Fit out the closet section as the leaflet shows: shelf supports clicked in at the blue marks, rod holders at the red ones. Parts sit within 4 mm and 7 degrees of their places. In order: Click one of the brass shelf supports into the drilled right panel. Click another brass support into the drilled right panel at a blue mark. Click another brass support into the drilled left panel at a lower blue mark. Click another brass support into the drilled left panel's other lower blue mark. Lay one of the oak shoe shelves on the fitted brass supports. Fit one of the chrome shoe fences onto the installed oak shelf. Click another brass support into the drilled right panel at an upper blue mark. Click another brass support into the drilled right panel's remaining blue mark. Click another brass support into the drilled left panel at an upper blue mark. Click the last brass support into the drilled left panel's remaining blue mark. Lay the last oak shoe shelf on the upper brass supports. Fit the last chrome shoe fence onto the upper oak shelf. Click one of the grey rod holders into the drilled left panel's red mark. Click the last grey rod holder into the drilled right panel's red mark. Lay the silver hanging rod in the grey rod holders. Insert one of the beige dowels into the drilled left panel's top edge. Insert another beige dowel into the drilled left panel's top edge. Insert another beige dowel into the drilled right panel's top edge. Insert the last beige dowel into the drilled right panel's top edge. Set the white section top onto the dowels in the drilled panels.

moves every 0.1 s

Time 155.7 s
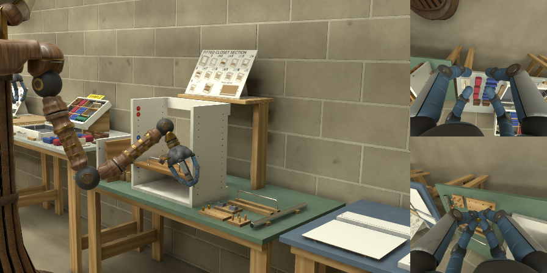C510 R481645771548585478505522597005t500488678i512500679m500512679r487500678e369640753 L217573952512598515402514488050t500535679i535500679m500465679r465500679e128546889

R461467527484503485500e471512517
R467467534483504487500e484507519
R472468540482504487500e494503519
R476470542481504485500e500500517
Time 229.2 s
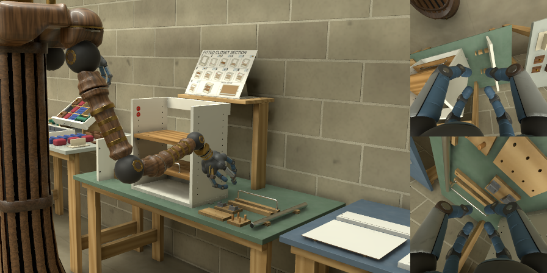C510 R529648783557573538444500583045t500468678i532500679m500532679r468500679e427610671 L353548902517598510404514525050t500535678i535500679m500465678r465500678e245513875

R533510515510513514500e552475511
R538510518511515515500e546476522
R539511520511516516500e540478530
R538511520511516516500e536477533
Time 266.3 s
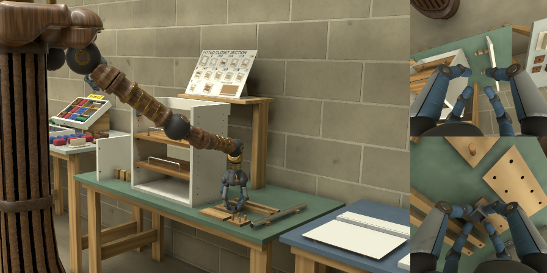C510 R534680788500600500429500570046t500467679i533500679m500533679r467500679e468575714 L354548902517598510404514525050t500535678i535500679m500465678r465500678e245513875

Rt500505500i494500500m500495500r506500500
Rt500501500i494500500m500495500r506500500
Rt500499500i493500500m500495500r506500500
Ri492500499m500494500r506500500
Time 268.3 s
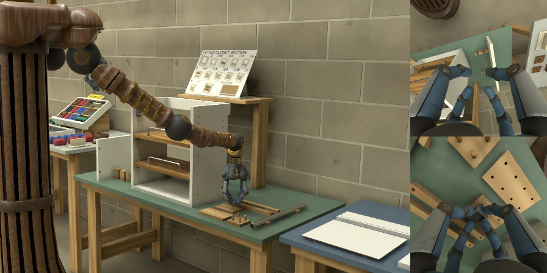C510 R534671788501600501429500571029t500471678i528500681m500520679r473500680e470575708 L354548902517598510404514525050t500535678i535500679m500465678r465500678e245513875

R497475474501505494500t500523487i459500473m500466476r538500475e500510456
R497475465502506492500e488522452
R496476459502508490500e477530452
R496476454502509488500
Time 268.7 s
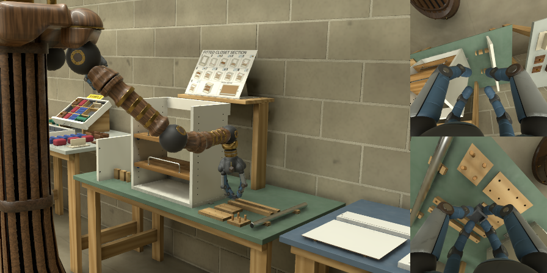C510 R534660774514599502437507577029t500471678i528500681m500520679r473500680e464585686 L354548902517598510404514525050t500535678i535500679m500465678r465500678e245513875

R496477451502510487500
R496476449502510487500
R495474449501511487500
R494473449501511486500
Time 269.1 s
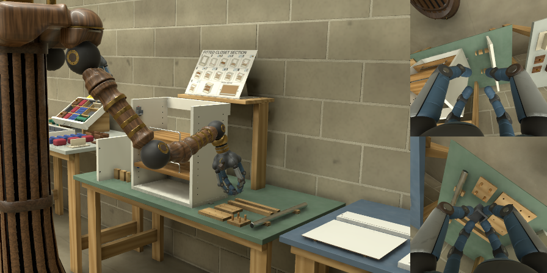C510 R532648752535594502452516586029t500471678i528500681m500520679r473500680e449596665 L354548902517598510404514525050t500535678i535500679m500465678r465500678e245513875

R494472449500511486500
R494471449500512486500
R493470450500512486500e464511474
R492470450500512486500e466507475
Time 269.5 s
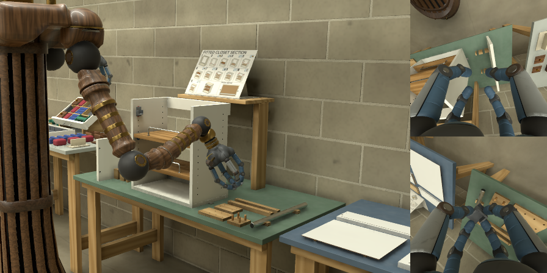C510 R530635730555583496472523593029t500471678i528500681m500520679r473500680e431603652 L354548902517598510404514525050t500535678i535500679m500465678r465500678e245513875

R493470450500512486500e473500470
R493470451500512486500e477498471
R493471454500511487500
R494474459500510489500
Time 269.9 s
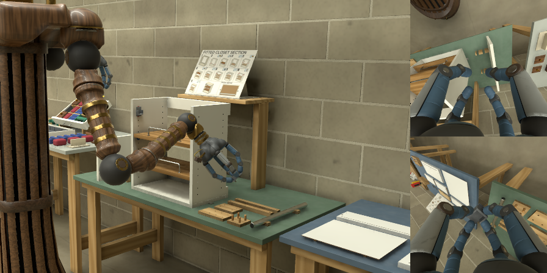C510 R527622711569572488491525596029t500471678i528500681m500520679r473500680e418603639 L354548902517598510404514525050t500535678i535500679m500465678r465500678e245513875

R496480468500508491500
R497487479500506494500e497492484
R498494489e507489486
R500498495499501499500t500521488i462500476m500469479r535500478e509491491
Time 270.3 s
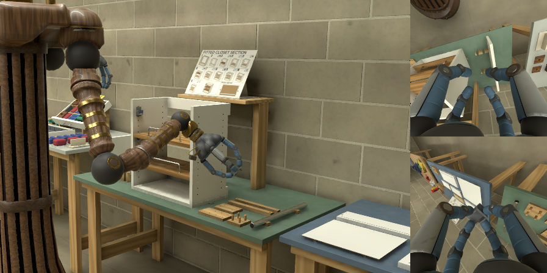C510 R525614699575563481504525597029t500471678i528500681m500520679r473500680e414600632 L354548902517598510404514525050t500535678i535500679m500465678r465500678e245513875

Rt500519490i464500478m500471481r533500480e506495496
Rt500516492i468500482m500475485r529500484
hold
hold
Rm500475484
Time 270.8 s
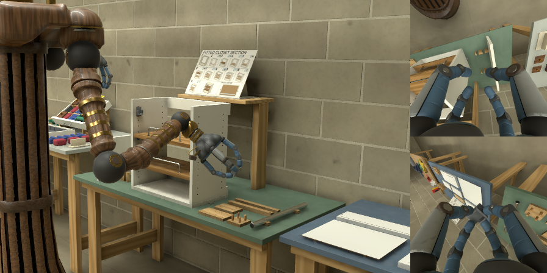C510 R525614699575563480505526597030t500470678i528500681m500520679r473500680e416598630 L354548902517598510404514525050t500535678i535500679m500465678r465500678e245513875

B499504501
B498510502
B496517502
B494523503
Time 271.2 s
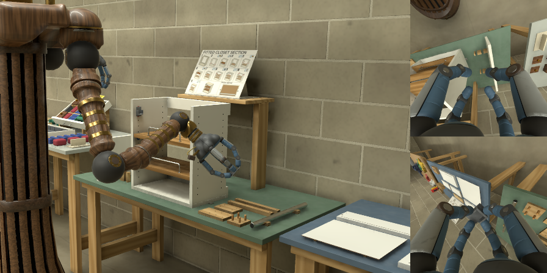C510 R523614702575563480504525597030t500470678i528500681m500520679r473500680e413598634 L351548905517598511404514525050t500535678i535500679m500465678r465500678e242513878

B493529504
B492535505
B490540506
B489545507
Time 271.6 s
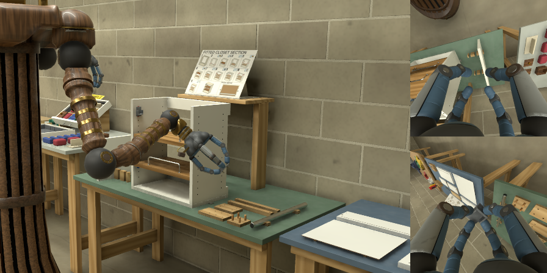C510 R514614714576563481503526597030t500470678i528500681m500520679r473500680e404598646 L339548915517598511404514524050t500535678i535500679m500465678r465500678e228513887

B489549508
B488553508
B486556508
B485558509
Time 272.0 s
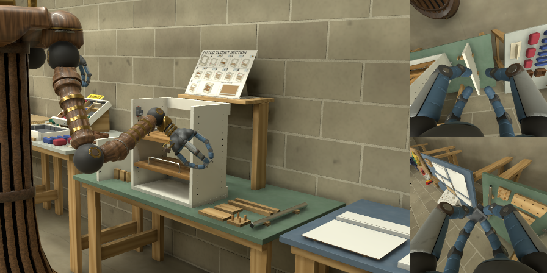C510 R498614735576563483500526597030t500470678i528500681m500520679r473500680e389598665 L318548931517598511403514521050t500535678i535500679m500465678r465500678e208513902

B485560509
R499499498 B486562509
B485562509
B485562510
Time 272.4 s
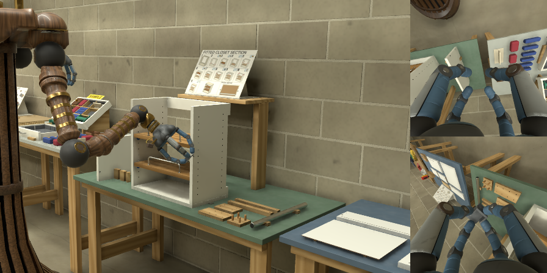C510 R475614763577563485497526597030t500470678i528500681m500520679r473500680e371598687 L289548953516598512403514518050t500535678i535500679m500465678r465500678e183513918

B485561509
B486559509
B486557509
B487554508
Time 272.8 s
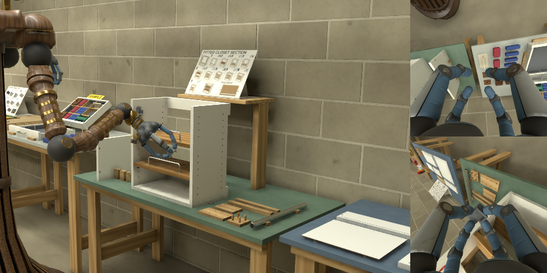C510 R455614787577563487495526596030t500470678i528500681m500520679r473500680e353598707 L263548972516598512402514515050t500535678i535500679m500465678r465500678e158513933

B488550507
B489546507
B490542507
B491536506
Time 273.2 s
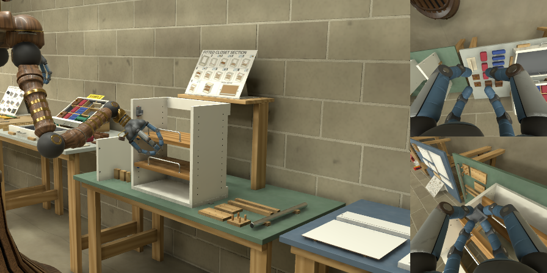C510 R438614805577563489493526596030t500470678i528500681m500520679r473500680e338598723 L243548986516598512402514513050t500535678i535500679m500465678r465500678e139513945

B493530504
B494525503
B495519503
B497512502
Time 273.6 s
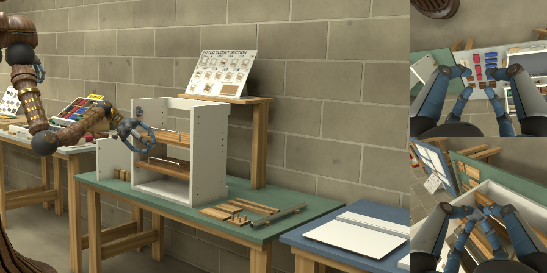C510 R429614814577563490492526596030t500470678i528500681m500520679r473500680e330598731 L232548993516598512402514512050t500535678i535500679m500465678r465500678e128513951

B499506501
hold
hold
hold
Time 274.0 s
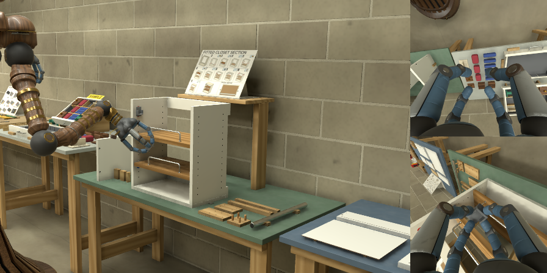C510 R428614815577563490491526596030t500470678i528500681m500520679r473500680e329598733 L230548993516598513402514512050t500535678i535500679m500465678r465500678e126513952

hold
hold
hold
hold
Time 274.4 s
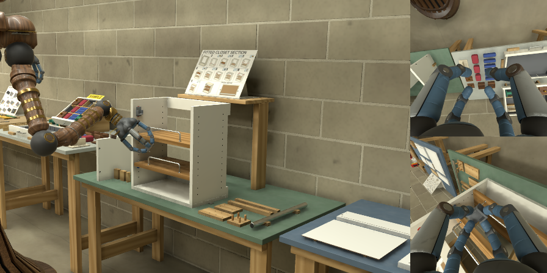C510 R428614816577563490491526596030t500470678i528500681m500520679r473500680e329598733 L230548994516598513402514512050t500535678i535500679m500465678r465500678e126513952

hold
R506490499500502497500
R514478500500504494500
R521468502501507491500
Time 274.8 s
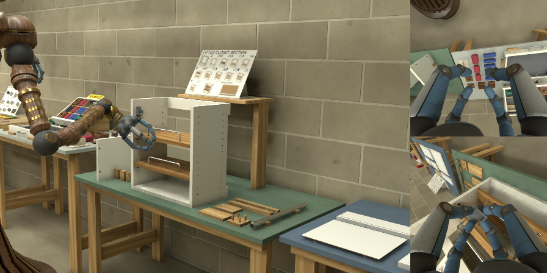C510 R430610816579560488494526596030t500470678i528500681m500520679r473500680e331598735 L230548994516598513402514512050t500535678i535500679m500465678r465500678e126513952

R526461503501509488500
R529456504500510486500t500519490i465500479m500472481r532501481
R532454504500511485500t500521488i462500476m500469478r535501478
R534455504501512484500t500523487i459500474m500466476r538500476
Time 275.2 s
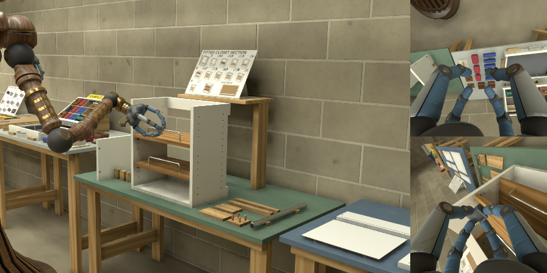C510 R445590817587544475515525596030t500471678i528500681m500520679r473500680e344596746 L230548994516598513402514512050t500535678i535500679m500465678r465500678e126513952

R536457504501513483500i459500473r538500475
R538459504500515482500e541479529
R539465505500517481500e542476534
R537480505501519482500e536479540
